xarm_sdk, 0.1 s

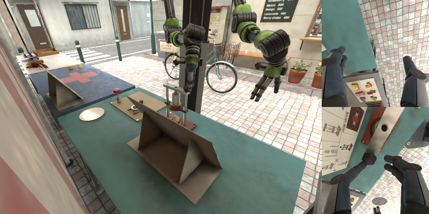R 669 -23 1059, 1 0 -100, -100 4 -1, 39, tips 0 -29 146, 12 28 146, -12 27 147. L 660 325 1031, 0 0 -100, -58 82 0, 126, tips 0 75 145, 12 -74 147, -12 -74 147. Base. Camera 1359 -35 1358, -84 -17 -52, -17 98 -4
right.set_servo_cartesian([669.0, -22.8, 1059.0, -179.6, 0.0, -92.5])
right.set_gripper_position(264)
right.move_thumb(0.0, -28.8, 145.5)
right.move_index(11.5, 27.7, 146.3)
right.move_middle(-11.5, 27.2, 146.7)
left.set_servo_cartesian([660.1, 325.2, 1031.4, -179.9, -0.3, -144.8])
left.set_gripper_position(850)
left.move_thumb(0.0, 75.2, 145.4)
left.move_index(11.5, -74.1, 146.5)
left.move_middle(-11.5, -74.1, 146.5)
base.move(0.0, 0.0, 0.0)

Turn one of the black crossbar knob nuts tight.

right.set_servo_cartesian([682.3, -38.8, 1059.1, -179.6, 0.0, -92.5])
right.set_gripper_position(210)
right.move_thumb(0.0, -23.8, 145.5)
right.move_index(11.5, 23.7, 146.3)
right.move_middle(-11.5, 22.2, 146.7)
left.set_servo_cartesian([660.6, 324.9, 1031.3, -179.9, -0.3, -144.8])
base.move(0.1, 0.2, 0.0)
